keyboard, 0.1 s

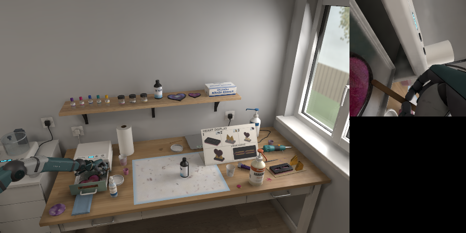R -479 1055 1313, 51 85 12, 9 -19 98, 0, tips 17 37 106, 19 57 107, 6 45 64. Base. Camera 1121, -1 45 89, 100 2 0

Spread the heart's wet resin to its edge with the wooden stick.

> d2 r1 s3 k1 q1 l1
